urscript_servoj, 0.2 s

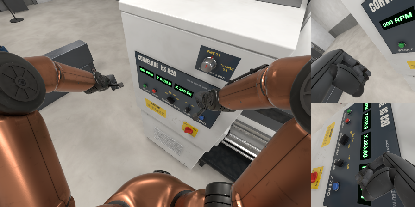R joints -62 16 -77 138 -3 -8 -26, 413 -260 1222, 8 -25 -97, 98 17 3, 0, tips 18 37 67, 15 40 105, 5 37 62, -9 34 55. L joints -16 34 -17 106 9 -5 -6, 594 129 1215, 17 -20 -96, -98 -6 -16, 0, tips 18 -37 67, 14 -40 104, 5 -37 63, -8 -34 56. Torso joints 332. Camera 56 -10 1716, 63 -8 -77, -12 -99 0
servoj([-1.0855, 0.2826, -1.3365, 2.4149, -0.0501, -0.1416, -0.4616]) # right
rq_move(255) # right
set_thumb([0.018, 0.037, 0.067]) # right
set_index([0.015, 0.040, 0.105]) # right
set_middle([0.005, 0.037, 0.062]) # right
set_ring([-0.009, 0.034, 0.055]) # right
servoj([-0.2741, 0.5874, -0.2981, 1.8520, 0.1606, -0.0944, -0.1089]) # left
rq_move(255) # left
set_thumb([0.018, -0.037, 0.067]) # left
set_index([0.014, -0.040, 0.104]) # left
set_middle([0.005, -0.037, 0.063]) # left
set_ring([-0.008, -0.034, 0.056]) # left
set_torso([0.332])

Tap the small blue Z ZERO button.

servoj([-0.8660, 0.4862, -1.1333, 2.4705, -0.1279, -0.4151, -0.3893]) # right
set_ring([-0.008, 0.034, 0.055]) # right
servoj([-0.0515, 0.6724, -0.0474, 1.8388, 0.0838, -0.2774, -0.0536]) # left
set_thumb([0.018, -0.038, 0.068]) # left
set_index([0.014, -0.040, 0.105]) # left
set_middle([0.005, -0.036, 0.063]) # left
